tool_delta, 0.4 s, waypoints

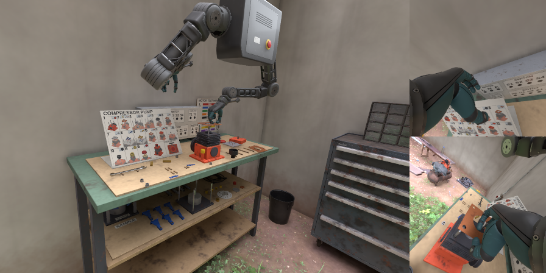R 68 211 1182, -8 100 -1, -76 -6 -65, 10, tips 19 28 107, 21 63 109, 6 45 63, -10 43 56. L -212 32 1246, 0 100 0, 91 0 -42, 58, tips 15 -10 125, 23 -83 125, 6 -83 126, -10 -40 66. Base. Camera 425, 2 24 97, 100 -6 0

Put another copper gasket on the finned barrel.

R500499510500500500490t501508495i499487492m500500500r500500500 L500500500500500500501t500501500i500499500m500500500r500500500 B500500500
